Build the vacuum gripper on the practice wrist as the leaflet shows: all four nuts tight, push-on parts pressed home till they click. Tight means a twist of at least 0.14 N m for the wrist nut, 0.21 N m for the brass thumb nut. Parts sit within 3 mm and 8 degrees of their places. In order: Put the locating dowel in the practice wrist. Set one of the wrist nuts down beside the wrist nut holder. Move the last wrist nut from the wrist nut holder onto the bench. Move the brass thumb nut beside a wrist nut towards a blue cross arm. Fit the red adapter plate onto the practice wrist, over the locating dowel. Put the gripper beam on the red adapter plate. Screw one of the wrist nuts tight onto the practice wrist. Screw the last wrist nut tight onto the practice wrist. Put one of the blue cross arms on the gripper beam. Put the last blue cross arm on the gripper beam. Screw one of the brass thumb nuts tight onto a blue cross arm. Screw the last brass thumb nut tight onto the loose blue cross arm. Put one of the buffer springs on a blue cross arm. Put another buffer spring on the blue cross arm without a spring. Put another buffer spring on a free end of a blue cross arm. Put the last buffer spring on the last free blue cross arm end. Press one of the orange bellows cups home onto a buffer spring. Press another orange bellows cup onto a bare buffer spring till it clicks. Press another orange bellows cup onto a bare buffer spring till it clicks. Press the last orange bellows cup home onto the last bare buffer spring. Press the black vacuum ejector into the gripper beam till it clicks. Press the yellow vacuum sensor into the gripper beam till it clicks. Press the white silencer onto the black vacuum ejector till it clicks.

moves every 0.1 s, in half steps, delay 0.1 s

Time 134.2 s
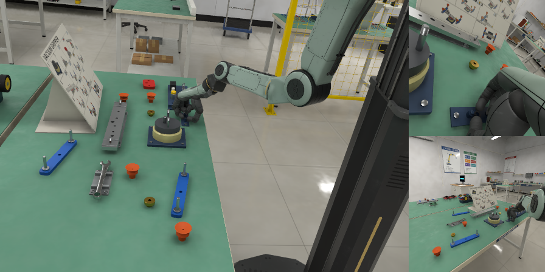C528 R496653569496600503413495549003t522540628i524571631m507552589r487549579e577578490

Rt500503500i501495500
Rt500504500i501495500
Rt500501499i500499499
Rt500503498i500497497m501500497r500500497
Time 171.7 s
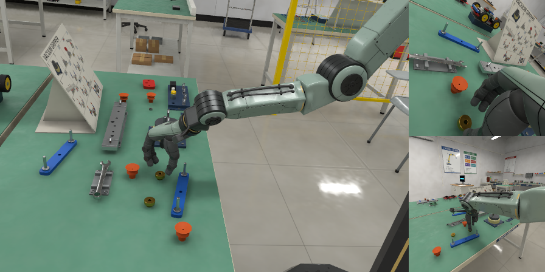C528 R482642472497600503421496561043t519526649i530587650m508587649r487548579e592564474

R503476505500494500500t500499500i500501500m500501500
R507452512500488500500t500495500i500504500m500504500
R518442526500486500500t500492500i500508500m500508500
R527442542500482500500t500489500i500510500m500510500
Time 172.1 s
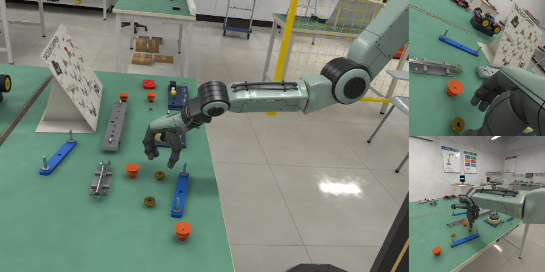C528 R483635474496600503417495556048t519523649i531589650m508590649r487548579e595566475

R537452562499480498500t500489500i500511500m500511500
R545466578499478498500t500490500i500509500m500509500
R548482588500478500500t500494500
R546492592500478500500
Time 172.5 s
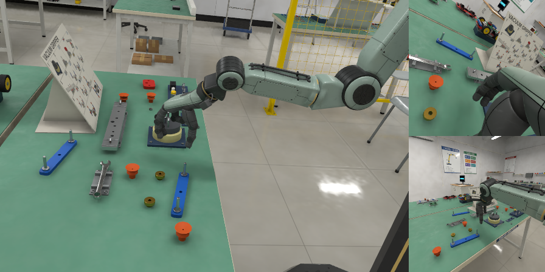C528 R493626491496600502409495541074t519509649i531603650m509603649r487548579e610573484

R545498594499478498500
R540502595500478500500
R534504596500478500500
R529506599500478500500
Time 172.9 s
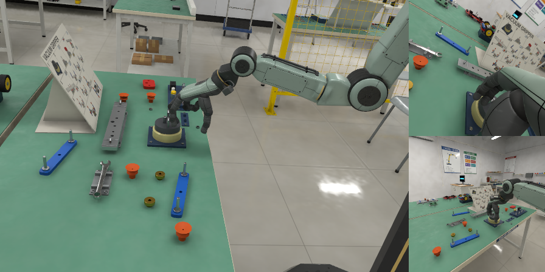C528 R502626512496600501403496524076t519509649i531603650m509603649r487548579e618576491

R523504600500478500500
R520504603500478500500
R514504601500478500500
R510506602500478500500
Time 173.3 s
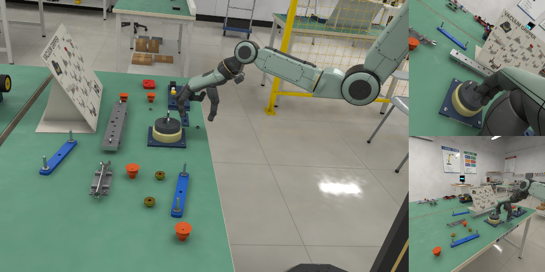C528 R506627535496600500400496507076t519509649i531603650m509604649r487548579e615574500

R505504602500478500500
R502504604502478499500
R499504599502478499500
R496502591500480500500
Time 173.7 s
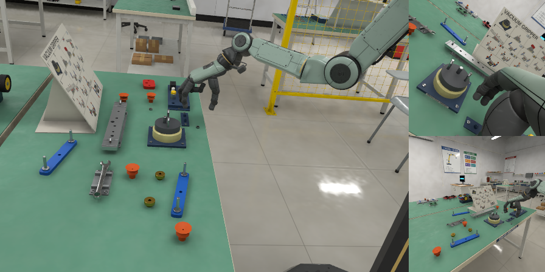C528 R506628558496600499401496489076t519509649i531603650m509604649r487548579e606567515

R498502574500486500500
R499500552501490502500
R500500528503494501500
R499498510502498499500
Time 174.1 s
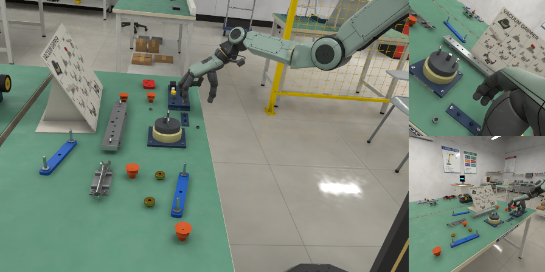C528 R505629570496600499402496481076t519509649i531603650m509604649r487548579e600561524

hold
hold
hold
B503500500
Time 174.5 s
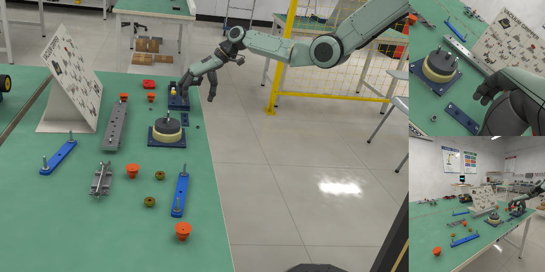C528 R505628570496600499402496480076t519509649i531603650m509604649r487548579e599560525

B509500500
B517500500
B525500500
B533500500
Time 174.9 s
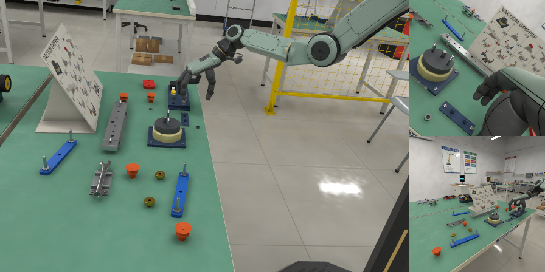C528 R501628575496600499402496481076t519509649i531603650m509604649r487548579e596560531

R499504503 B539500500
B545500500
B550500500
B555500500
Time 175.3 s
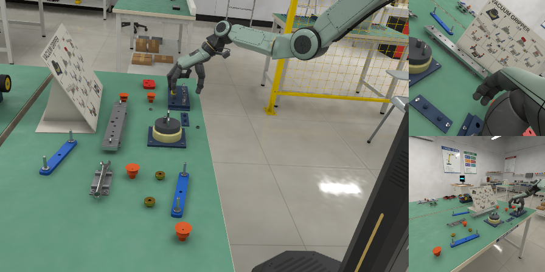C528 R492628589496600499402496481076t519509649i531603650m509604649r487548579e588560542

B558500500
B560500500
B561500500
B561500500
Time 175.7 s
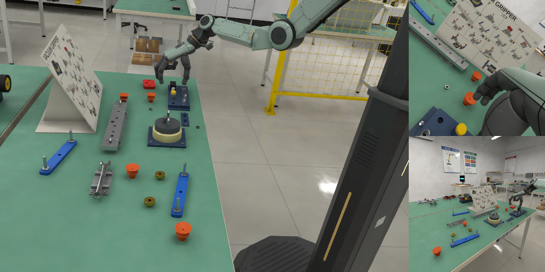C528 R476629611496600499402496481076t519509649i531603650m509604649r487548579e573560563

B560500500
B557500500
B554500500
B550500500
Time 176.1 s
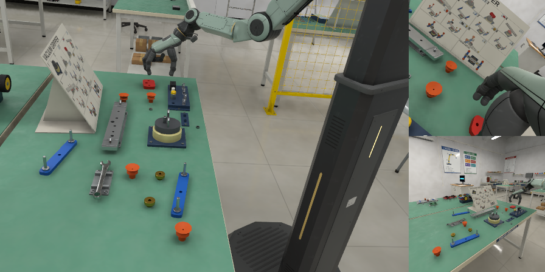C528 R460629635496600499402496481076t519509649i531603650m509604649r487548579e554560590

B544500500
B538500500
B532500500
B524500500
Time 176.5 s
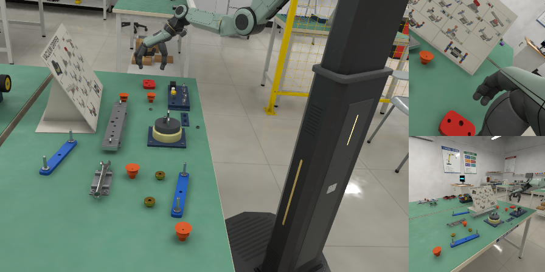C528 R449629649496600499402496481076t519509649i531603650m509604649r487548579e544560604

B516500500
B508500500
hold
hold
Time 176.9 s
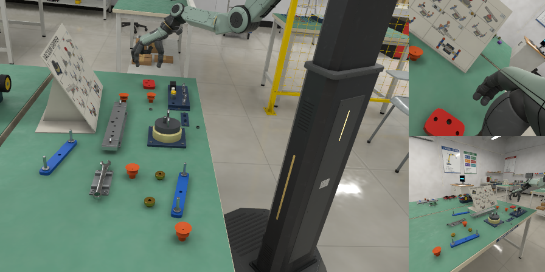C528 R447629653496600499402496481076t519509649i531603650m509604649r487548579e541560608

hold
hold
R501506502
R504524500
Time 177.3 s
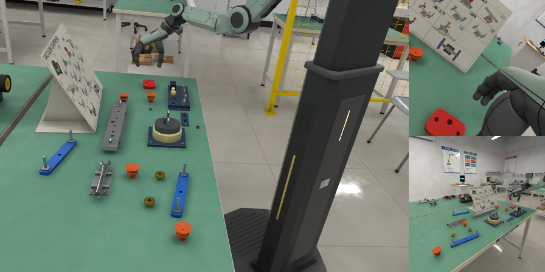C528 R447629652496600499402496481076t519509649i531603650m509604649r487548579e542560607

R510542497
R511544498
R507536500
R504522500
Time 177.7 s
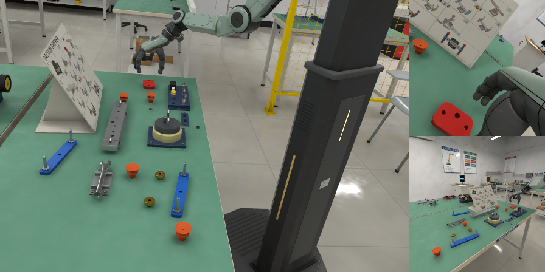C528 R449637652496600499402496481076t519509649i531603650m509604649r487548579e542560608

hold
hold
R500498500
R499502498
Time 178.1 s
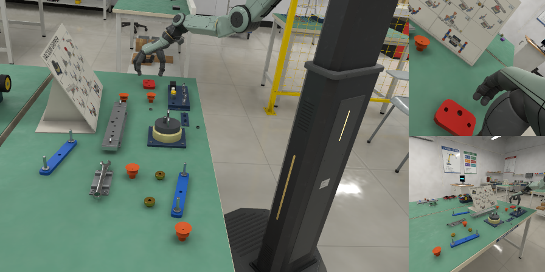C528 R449639652496600499402496481076t519509649i531603650m509604649r487548579e542560608

R498514489
R499526479
R502530476
R500530481
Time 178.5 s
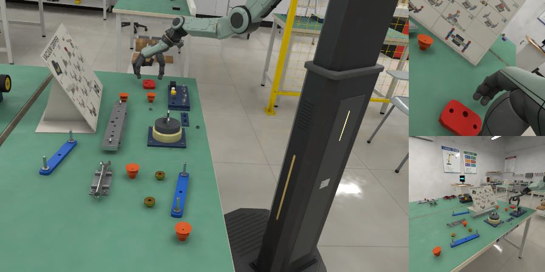C528 R449644648497600499402496480076t519509649i531603650m509604649r487548579e542560606

R499528491
R501522497
R500512500
hold
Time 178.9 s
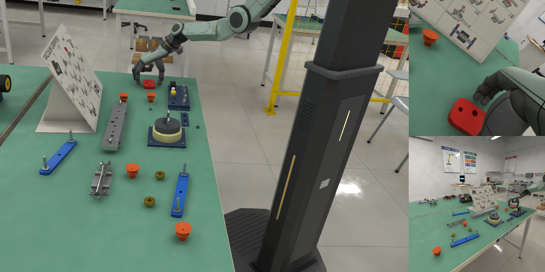C528 R449648647497600499402496480076t519509649i531603650m509604649r487548579e541560607

hold
R502500499t500503500i500498500m500498500
Rt500506500i500495500m500495500
Ri500495500
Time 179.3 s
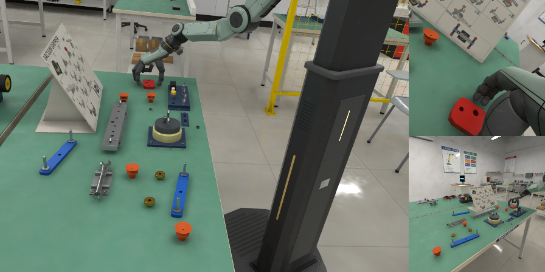C528 R449648647496600499402496480074t519510649i531602650m508603649r487548579e541560607

Rt500505500i500495500m500495500
Rt500504500i500495500m500495500
Rt500504500i500495500m500495500
Rt500503500i500495500m500495500
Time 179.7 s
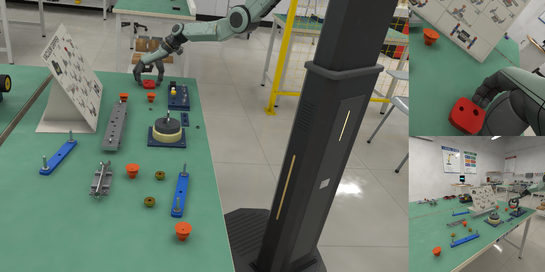C528 R449649647496600499402496480061t519516649i530596650m508596650r487548579e541560607

Rt500504500i500495500m500495500
Rt500504500i500495500m500495500
Rt500504500i500495500m500495500
Rt500500499i500499500m499500500
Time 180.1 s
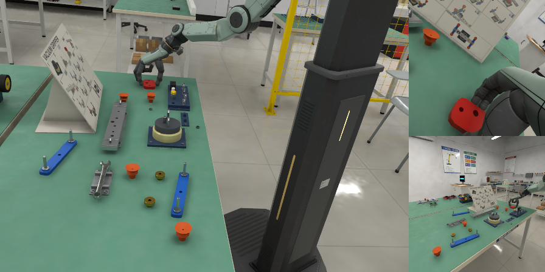C528 R449648647496600499402496480052t519519649i531590650m508590650r487548579e541560607

Rt501508499i500497499m500498499r500500499
Rt501515498i500494499m500495499r500500497
Rt501520497i499491499m500492498r500500496
R500498500i499491499
R500492500t501519497i499489499m499490498r500500497
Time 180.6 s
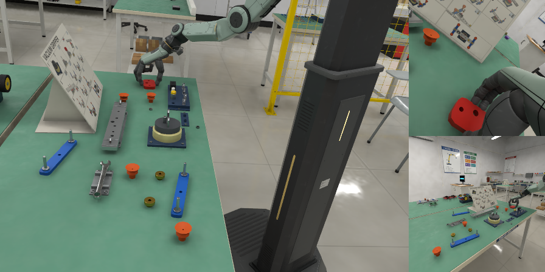C528 R449648647496600499402496480049t519522648i531590650m508590650r487548576e541560607

R500486500i499489498r500500497
R500490500r500500497
Rt502520497r500501497
R498498501r500501497
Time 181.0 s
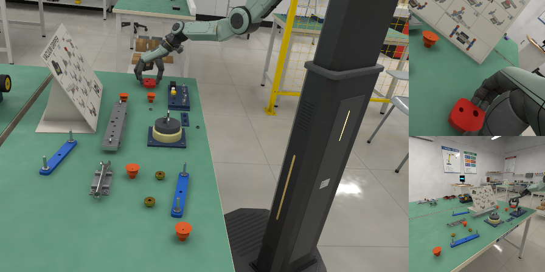C528 R450647647496600499402496481049t519521649i531589650m508589650r487548572e541560606

hold
R500498500r500501497
hold
R502488492
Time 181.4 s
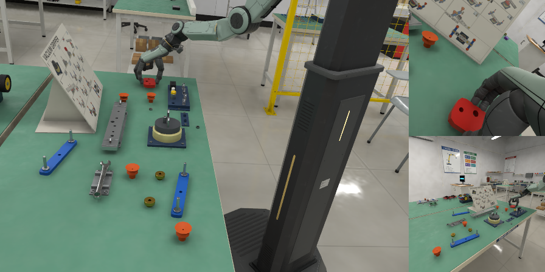C528 R449646647496600499402496480049t519521649i531589650m508589650r487550568e541560606

R503468482501502502500r499502499
R506456464
R512458442500502500500
R514464426
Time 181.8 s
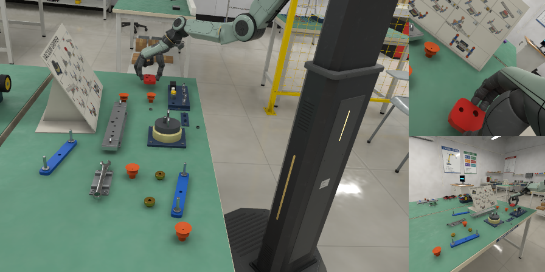C528 R450639641495600500402495482049t519521649i531589650m508589650r486552567e546565601

R516472414499502498500
R515474405497504499500
R516476399
R517476396499502498500
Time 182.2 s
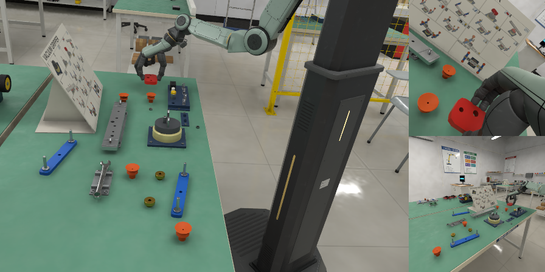C528 R454633622495600500401495484049t519521649i531589650m508589650r486552567e557573587

R519476395499502498500
R518476398500502500500
R518478398500502500500
R518476398497504499500
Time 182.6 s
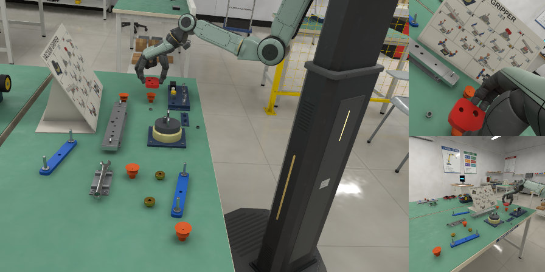C528 R458627599496600501401496486049t519521649i531589650m508589650r486552567e568577576

R516476399
R516476399497502499500
R518476398500502500500
R518476398500502500500
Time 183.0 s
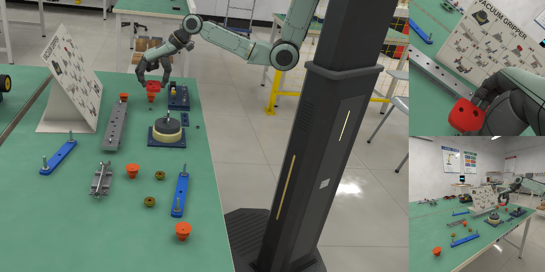C528 R463621573496600500401496489049t519521649i531589650m508589650r486552567e579579569

R517478404497502499500
R514480415497502499500
R509482434
R507488454
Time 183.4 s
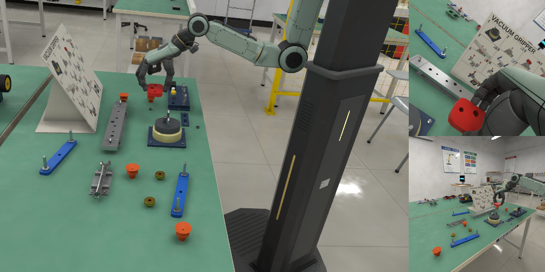C528 R466616554495600500401495491049t519521649i531589650m508589650r486552567e582579567

R504496476499500498500
hold
hold
R501498502498500501500
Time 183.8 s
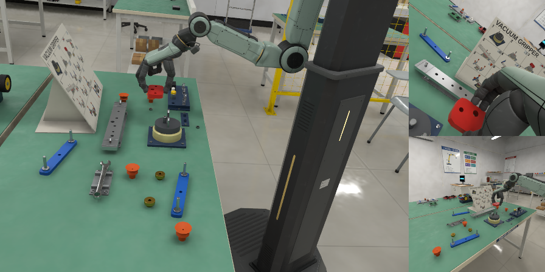C528 R467616551496600500400496491049t519521649i531589650m508589650r486552567e582579567

hold
Rt501520496m500491497
B492500500
B478500500
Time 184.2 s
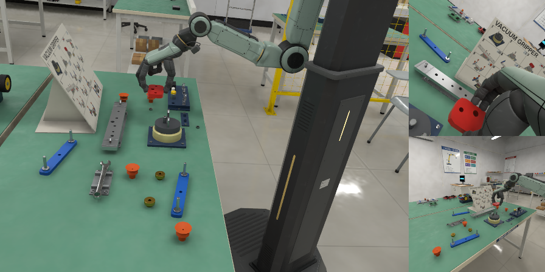C528 R467616551496600499401496491049t519521649i531589650m508589650r486552567e582579567

R502498496 B465500499
B458500499
B457500499
B463500499
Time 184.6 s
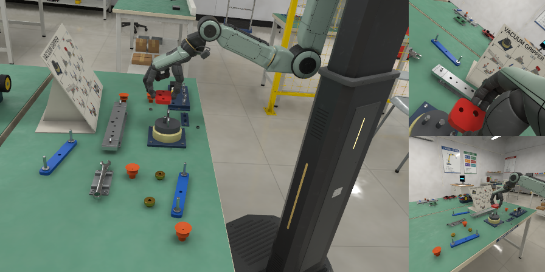C528 R478615536496600499401495491049t519521649i531588650m508589649r486552567e593579552

B475500499
hold
hold
hold
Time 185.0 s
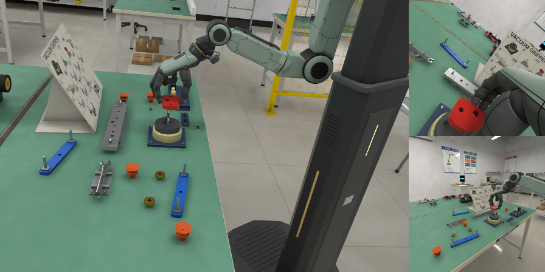C528 R481616531495600500400495491049t519521649i531588650m508589649r486552567e597579547

hold
hold
hold
hold
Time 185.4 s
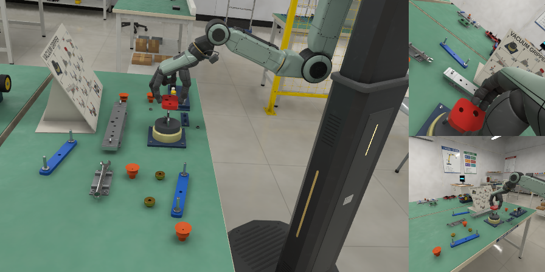C528 R481616531496600499400496491049t519521649i531588650m508589649r486552567e597579547

hold
R498514501
R500528500
R502530499
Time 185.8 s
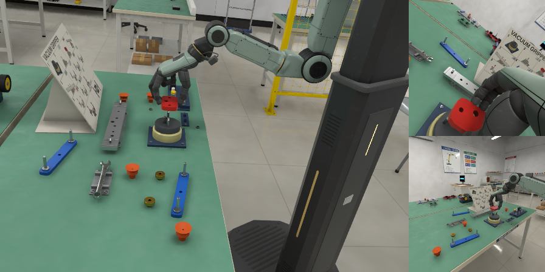C528 R481619532496600499400496491049t519521649i531588650m508589649r486552567e597579547

R502522499
R500512500
hold
R500500500
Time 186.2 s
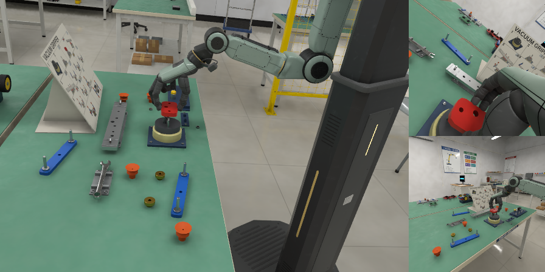C528 R481622532496600499400496491049t519521649i531588650m508589649r486552567e598579547

hold
hold
R498506497
R497514495501498497500
R498516497
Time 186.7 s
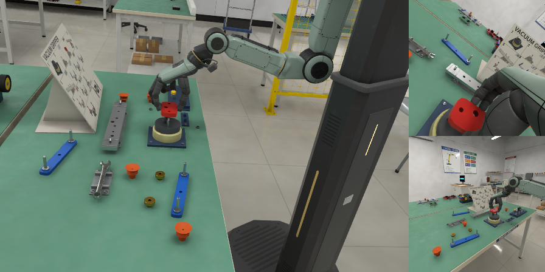C528 R481623531496600499400496491049t519521649i531588650m508589649r486552567e598579547

R499514498
hold
R502502499
hold
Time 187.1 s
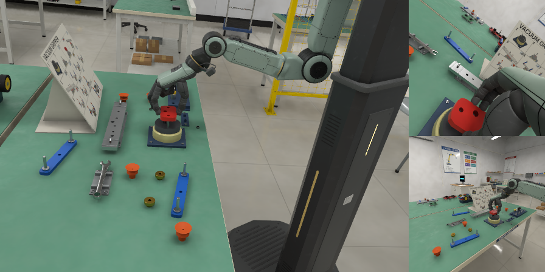C528 R481626531497600500401497490049t519521649i531588650m508589649r486552567e597579547

hold
R500512500
R500524500
R500528500500502500500
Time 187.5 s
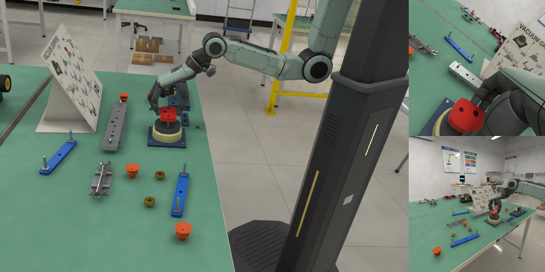C528 R481627531497600500401497490049t519521649i531588650m508589649r486552567e597579547

R500524500
R500518500
R500514500
hold
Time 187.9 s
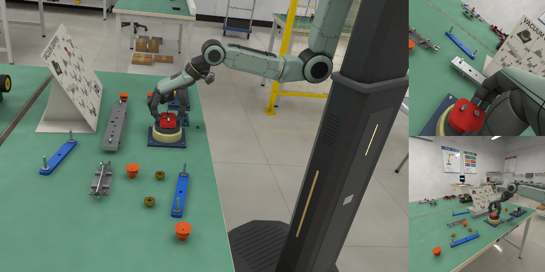C528 R481632531497600500400497491049t519521649i531588650m508589649r486552567e597579547

hold
Rt501515498i499493499m500494499
Rt500505500i500498500m500498500
Rt500499500i500501500m500501500
hold
Ri500501500m500501500
Rt500499500i500501500m500501500
Rt500497500i500503500m500503500
Rt500494500i500508500m500507500r500498503
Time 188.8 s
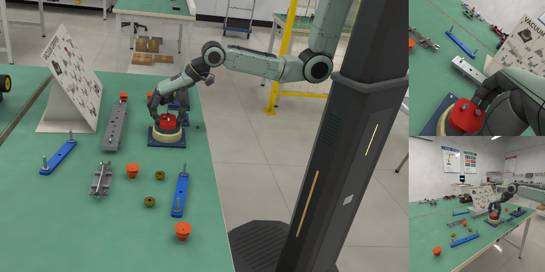C528 R481633531497600500400497491053t519519649i531590650m508591650r486552567e598579547

Rt500492500i500510500m500509500r501497507
Rt500492500i500510500m500510500r501497508
Rr501498507
Rr500500505
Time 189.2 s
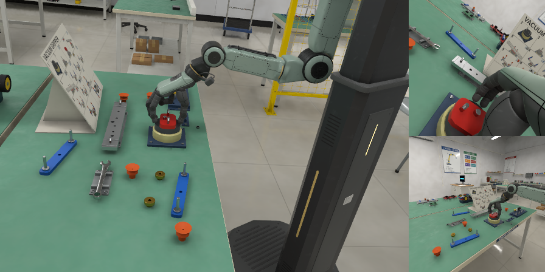C528 R481633531497600500400497491070t519511649i531600650m508600650r487549574e598579547

Rr500500504
hold
hold
R500490500
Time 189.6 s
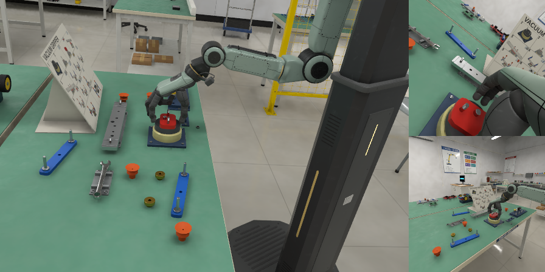C528 R481633531497600500400497491076t519508649i531603650m508603650r487548579e598579547

R501480502
R501478502
R500482500
R499490498
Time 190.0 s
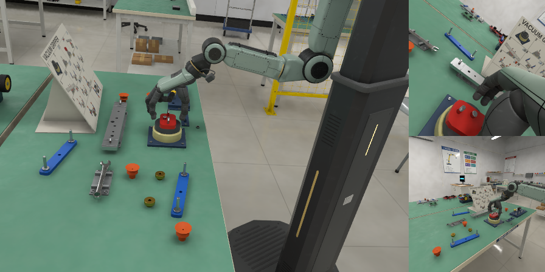C528 R481630531497600500400497491076t519508649i531603650m508603650r487548580e598579547

R500496500
hold
hold
R498478501t500502500i500498500m500498500
